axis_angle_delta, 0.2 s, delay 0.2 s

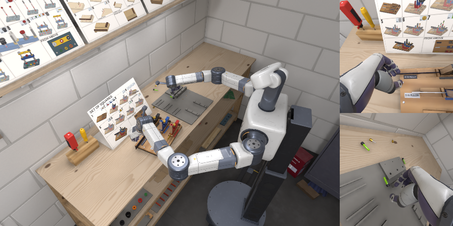R 669 -349 81, -8 -1 -100, 23 -97 0, 11, tips 15 28 124, 15 66 125, 6 43 74, -10 40 66, -21 39 60. L 690 153 148, -13 -40 -91, -94 -25 24, 18, tips 15 -31 124, 21 -64 125, 4 -63 125, -12 -64 122, -27 -66 110. Base. Camera 172 970 1253, 26 -67 -70, -93 -36 -1

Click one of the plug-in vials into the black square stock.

right position: -0.4 -3.0 -1.8; rotation: -0.05 0.10 -0.99 6.3; thumb: 0.0 0.0 0.0; index: 0.0 0.0 0.0; middle: 0.0 0.0 -0.1; ring: 0.0 0.0 0.0; little: 0.0 0.0 0.0
left position: 0.0 0.0 0.0; gripper: 1.8; thumb: 0.0 0.0 0.0; index: 0.0 -0.1 0.0; little: 0.0 0.0 0.0
base: 0.0 0.0 0.0
